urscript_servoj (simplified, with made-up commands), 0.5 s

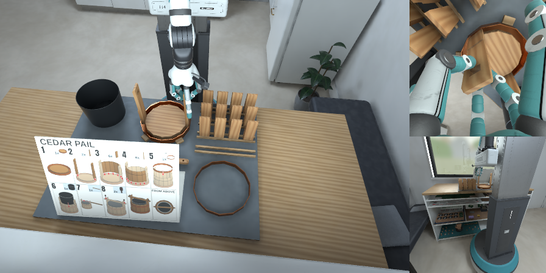R joints -8 31 116 -1 33 103, 525 64 1023, 0 -1 -100, -7 -100 1, 15, tips 0 -18 146, 90 -29 145, 8 12 146, -9 12 146, -100 -33 140. Torso joints 841. Base. Camera 1164 150 1704, -56 -1 -83, -3 100 2
servoj([-0.1425, 0.5339, 2.0288, -0.0261, 0.5752, 1.8040])
rq_move(230)
set_thumb([0.000, -0.018, 0.146])
set_index([0.090, -0.029, 0.145])
set_middle([0.008, 0.012, 0.146])
set_ring([-0.009, 0.012, 0.146])
set_little([-0.100, -0.033, 0.140])
set_torso([0.841])
set_base([0.000, 0.000, 0.0000])

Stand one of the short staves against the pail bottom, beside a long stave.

servoj([-0.1463, 0.3982, 1.9988, 0.0202, 0.7359, 1.4896])
rq_move(209)
set_thumb([0.000, -0.023, 0.147])
set_index([0.113, -0.036, 0.130])
set_middle([0.013, 0.018, 0.147])
set_ring([-0.013, 0.018, 0.146])
set_little([-0.114, -0.037, 0.129])
